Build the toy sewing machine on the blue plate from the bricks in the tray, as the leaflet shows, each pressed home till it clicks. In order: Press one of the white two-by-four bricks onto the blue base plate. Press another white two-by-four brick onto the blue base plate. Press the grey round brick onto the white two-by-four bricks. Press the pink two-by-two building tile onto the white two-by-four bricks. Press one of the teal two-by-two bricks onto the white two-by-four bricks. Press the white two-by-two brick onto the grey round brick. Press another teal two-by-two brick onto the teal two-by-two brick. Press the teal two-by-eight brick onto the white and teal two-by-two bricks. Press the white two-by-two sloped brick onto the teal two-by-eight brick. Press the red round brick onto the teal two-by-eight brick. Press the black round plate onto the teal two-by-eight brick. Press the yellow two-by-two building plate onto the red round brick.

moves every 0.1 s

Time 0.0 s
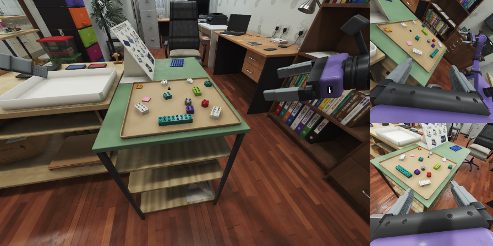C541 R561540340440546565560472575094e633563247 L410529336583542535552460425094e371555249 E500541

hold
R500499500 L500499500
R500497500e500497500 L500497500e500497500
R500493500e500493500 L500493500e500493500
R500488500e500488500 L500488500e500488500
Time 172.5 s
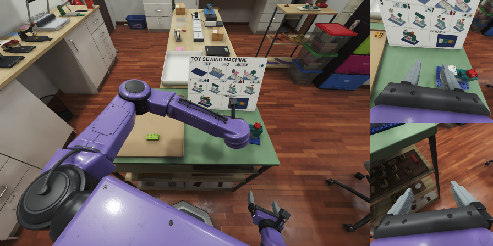C554 R589677274532557576592500461094e592609160 L547623350517560578598500478050e459573332 E523554

L428506504501499500500e432498505
L430507511501499500500e431503499
L432508518
L436510527502499500500
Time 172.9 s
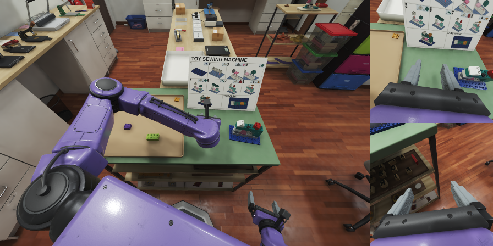C554 R589677274532557575592500461094e592609160 L525625353518559579598500479050e437574332 E523554

L440512535
L446513543
L453513550502500500500
L460514556
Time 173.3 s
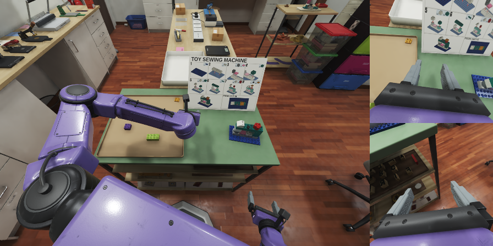C554 R589678274532557575592500461094e592609160 L507629366517558580598500479050e417576327 E523554

L466514560502500500500
L472514563
L476515565
L480515566501500500500
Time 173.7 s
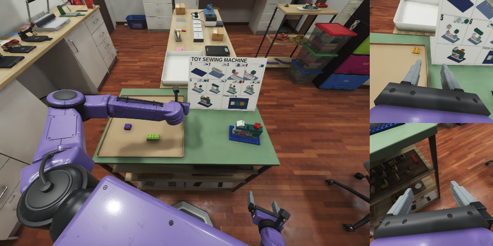C554 R589678274532557575592500461094e592609160 L497634386517556581598500479050e410577323 E523554

L482516566
L484518562502500499500
L485518558
L487519549e515513506
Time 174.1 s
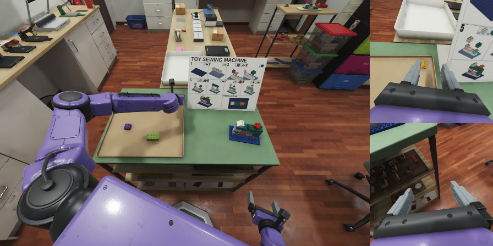C554 R589678274532557575592500461094e592609160 L492640406517555582598500479050e413579324 E523554

L490519540e513514504
L493518528
L496517518
L499512509
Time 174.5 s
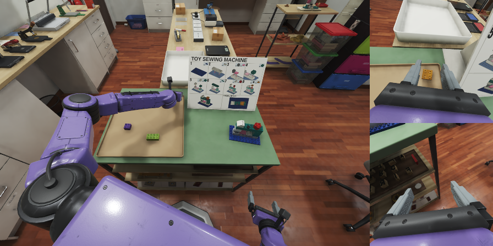C554 R589677274532557575592500461094e592609160 L489645417517555582598500479050e417583325 E523554

L500508504
hold
hold
L500501500
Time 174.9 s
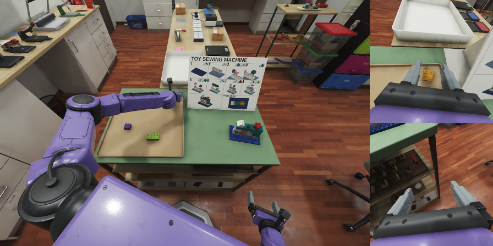C554 R589677274532557575592500461094e592609160 L488647418517555582598500479050e418584326 E523554

L500501500
hold
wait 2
L500505501500499500500
L499509501
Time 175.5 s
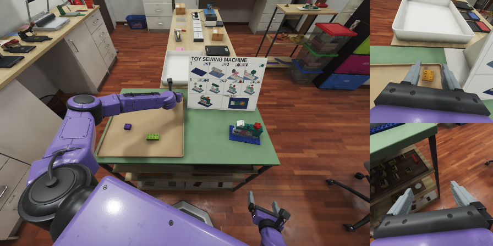C554 R589677274532557575592500461094e592609160 L488648418517555582598500480050e418584326 E523554

L499515502500498500500
L499518502
L499519501
L500518500
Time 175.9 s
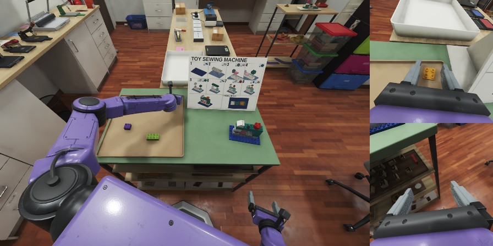C554 R589677274532557575592500461094e592609160 L488654419516555582598500481050e420587326 E523554

L500513500
L500509500
hold
hold
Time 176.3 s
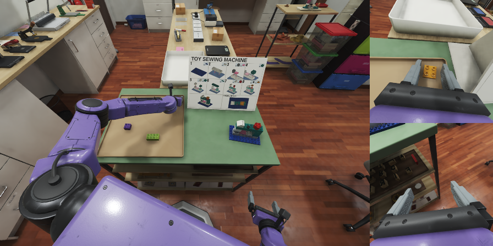C554 R589677274532557575592500461094e592609160 L488656419516554582598500481050e422589326 E523554

hold
hold
L500501500500500500460
L499501500500500500460
L500501500500500500469
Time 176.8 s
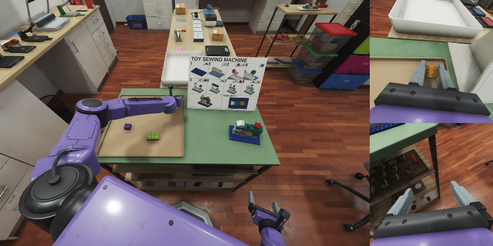C554 R589677274532557575592500461094e592609160 L488656419516554582598500481031e421589326 E523554

hold
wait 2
L499492500
L500482498
L502469489
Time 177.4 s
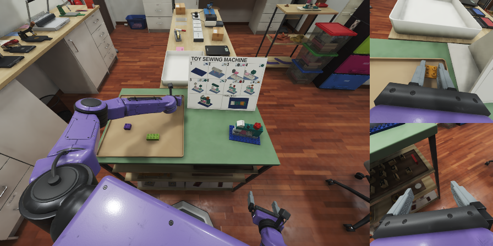C554 R589677274532557575592500461094e592609160 L488655418516554582598500481031e421588326 E523554

L505462477
L510462461
L513465449
L515471440
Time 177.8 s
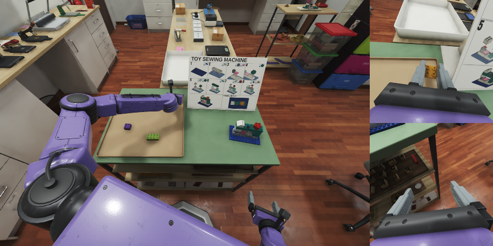C554 R589677274532557575592500461094e592609160 L491643408516554582598500481031e414582325 E523554

L516476436
L517479434
L519481433
L520483433e500496501
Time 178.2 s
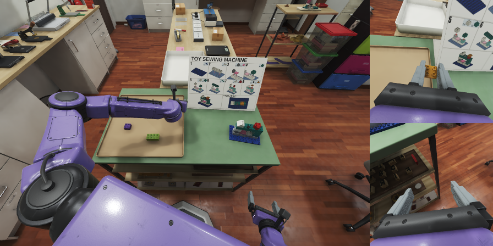C554 R589677274532557575592500461094e592609160 L496636388516554582598500481031e410578323 E523554

L523483434500501500500
L527484435
L532485438
L538486441
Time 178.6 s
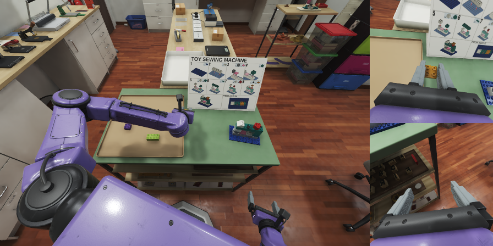C554 R589678274532557575592500461094e592609160 L504631367517554582598500480031e415577325 E523554

L544486445
L550487450499500501500
L555487455
L559489462
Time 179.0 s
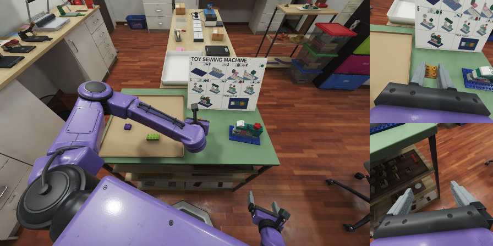C554 R589678274532557575592500461094e592609160 L519626351517555582598500480031e433575332 E523554

L563490468500501500500
L566491475
L568493481e568503492
L570494487e564509487
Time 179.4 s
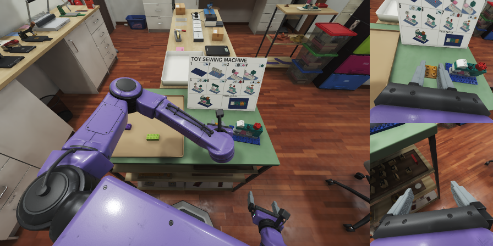C554 R589678274532557575592500461094e592609160 L540623342516555582598501480031e457573332 E523554

L571495490
L571496493
L571498495
L569500496
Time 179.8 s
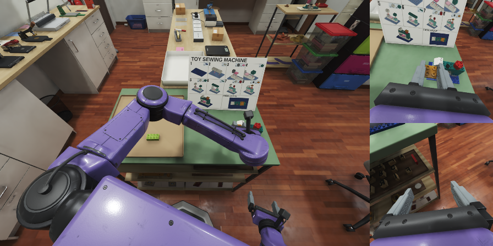C554 R589678274532557575592500461094e592609160 L563622339516555582598501480031e477576325 E523554

L564502497
L555505498500502499500
L546508498
L533511499
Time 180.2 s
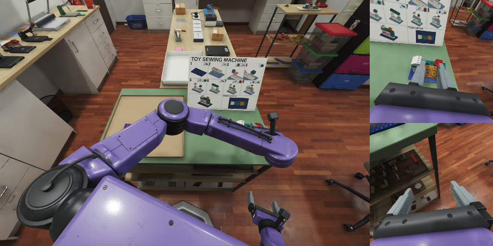C554 R589678274532557575592500461094e592609160 L582623338517555582598501480031e492581315 E523554

L522512500
L512511501
L505508501
hold
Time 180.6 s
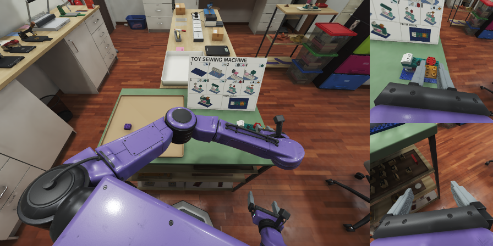C554 R589678274532557575592500461094e592609160 L587627338518555582598500479031e497584311 E523554

hold
L500501500
hold
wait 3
L500500504
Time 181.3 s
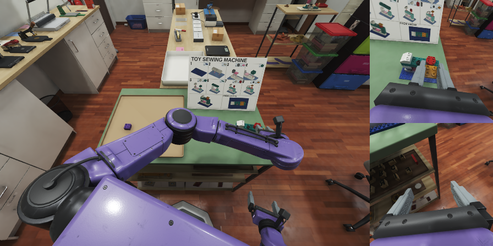C554 R589678274532557575592500461094e592609160 L588627338518555582598500478031e497584310 E523554

L501501508
L503502515
L504503520
L505504523
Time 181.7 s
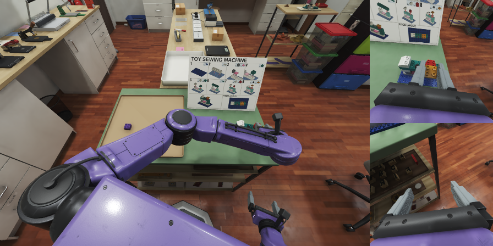C554 R589678274532557575592500461094e592609160 L589628343518555582598500479031e497585310 E523554

L505505524
L504505521
L503504516
L501503510
